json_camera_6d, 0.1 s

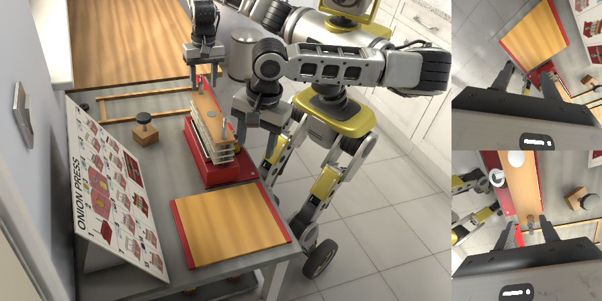R -66 -200 1113, -3 80 60, -94 17 -28, 50. L 64 -9 803, -7 73 68, -86 -39 34, 57. Base. Camera 801, 6 -74 -67
{"right": {"position": [-0.066, -0.200, 1.113], "rotation": [0.329, 0.575, -0.749, -0.944, 0.171, -0.282], "gripper": 0.050}, "left": {"position": [0.064, -0.009, 0.803], "rotation": [-0.512, 0.558, -0.653, -0.856, -0.389, 0.339], "gripper": 0.057}, "base": [0.000, 0.000, 0.000]}

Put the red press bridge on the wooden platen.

{"right": {"position": [-0.075, -0.225, 1.162], "rotation": [0.329, 0.550, -0.767, -0.944, 0.173, -0.281], "gripper": 0.050}, "left": {"position": [0.064, -0.010, 0.803], "rotation": [-0.512, 0.557, -0.654, -0.856, -0.389, 0.340], "gripper": 0.057}, "base": [0.000, 0.000, 0.001]}
